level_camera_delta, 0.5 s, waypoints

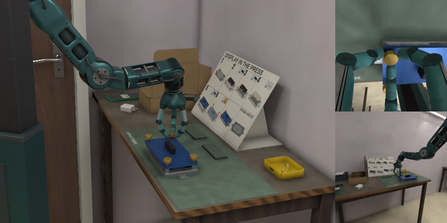R 30 671 1644, -1 99 -14, -12 -14 -98, 26, tips 0 -22 152, 18 10 153, -18 11 153. Base. Camera 731, 1 34 94, 100 -2 0

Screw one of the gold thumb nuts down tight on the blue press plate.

R500500500500360500507t500497500i503502500m497501500 B500500500
